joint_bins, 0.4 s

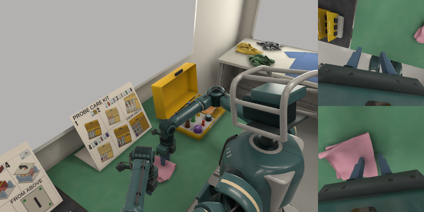R joints 90 22 -102 95 89 -76 69, 449 -43 819, 1 3 -100, 8 -100 -3, 36. L joints 122 72 -106 132 106 -94 64, 323 271 972, 1 0 -100, 9 -100 0, 49. Torso joints 322. Base. Camera -57 705 1753, 49 -67 -56, -81 -59 0

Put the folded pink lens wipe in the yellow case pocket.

125 127 127 126 126 130 128 65 128 128 128 128 128 128 128 113 128 128 128 128
